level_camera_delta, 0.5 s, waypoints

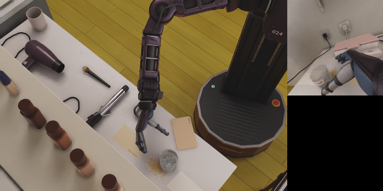R 8 1110 407, 55 46 -69, -78 0 -62, 81, tips 13 -10 103, 18 89 104, 3 90 105, -11 90 102, -24 88 86. Camera 1192, -3 88 47, 100 3 0

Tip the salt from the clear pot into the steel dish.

R515512481
